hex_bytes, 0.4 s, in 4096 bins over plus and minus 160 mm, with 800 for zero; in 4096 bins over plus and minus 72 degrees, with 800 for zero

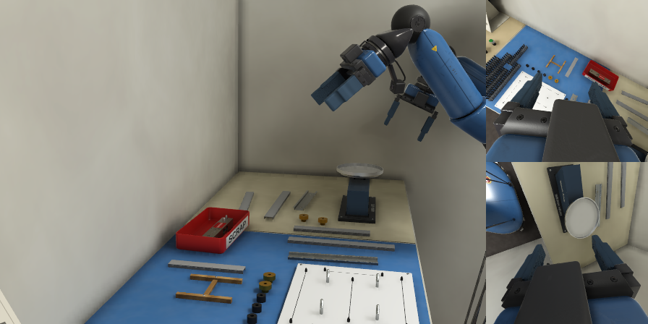R 465 263 1670, -40 91 5, -89 -40 23, 94. L 167 125 1174, -74 66 -10, -13 0 99, 94. Base. Camera 497, 0 21 98, 100 0 0

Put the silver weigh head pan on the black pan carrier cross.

done
